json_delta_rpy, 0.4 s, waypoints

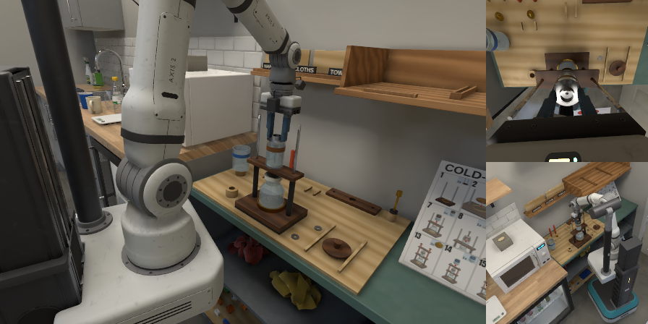R 441 143 287, -1 0 -100, 34 -94 0, 41. Base. Camera -2 -472 520, 43 81 -40, 89 -46 4

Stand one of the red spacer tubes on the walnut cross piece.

{"arm": {"position": {"x": 8.4, "y": 7.8, "z": 20.8}, "rotation": {"roll": -0.1, "pitch": 0.1, "yaw": 0.0}, "grip": 0.34}}
